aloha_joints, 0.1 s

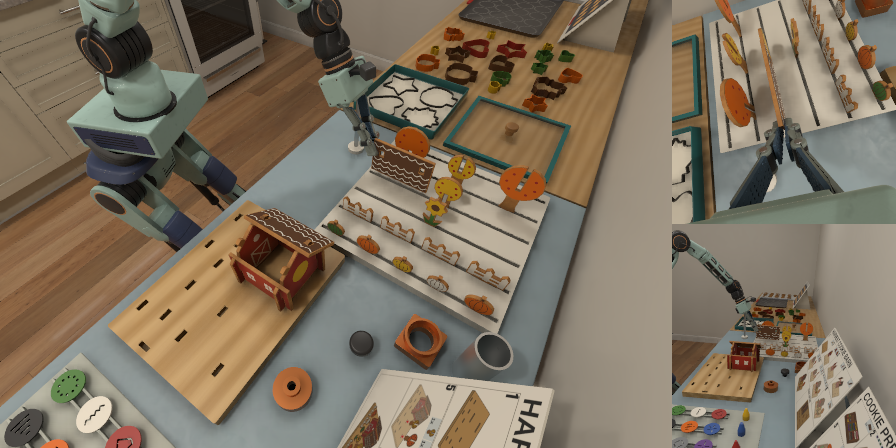R joints 12 26 19 111 -54 26 72, 610 -23 100, 46 -19 -87, -38 -92 0, 5. Torso joints 335. Base. Camera 655 -643 609, -12 60 -79, 98 21 0
[0.201, 0.460, 0.329, 1.933, -0.945, 0.456, 1.253, 0.04, 0.335, 0.000, 0.000, 0.000]

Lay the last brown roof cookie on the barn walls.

[0.275, 0.383, 0.399, 1.922, -0.831, 0.533, 1.098, 0.00, 0.335, 0.000, 0.000, 0.000]
